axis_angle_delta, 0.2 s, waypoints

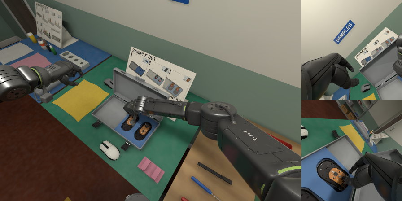R 538 107 72, 11 -8 -99, 57 82 0, 5, tips 13 26 104, 13 52 105, 5 36 63, -8 34 55, -18 33 50. L 515 276 360, 40 -15 -90, -78 46 -42, 12, tips 13 -22 105, 13 -57 105, 5 -36 62, -8 -33 56, -18 -33 50. Base. Head 0 52. Camera 129 3 727, 61 0 -79, 0 -100 0

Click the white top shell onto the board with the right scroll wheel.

right position: 0.0 0.0 0.0; gripper: 0.6; thumb: 0.0 0.0 0.0; index: 0.0 0.0 0.0; middle: 0.0 0.0 0.0; little: 0.0 0.0 0.0
left position: -6.0 4.1 -2.4; rotation: 0.43 0.90 0.00 15.9; gripper: 1.2; thumb: 0.0 0.0 0.0; index: 0.0 0.0 0.0; middle: 0.0 0.1 0.0; ring: 0.0 0.0 -0.1; little: 0.0 0.0 0.0
base: 0.0 0.0 0.0
head: -0.1 0.0
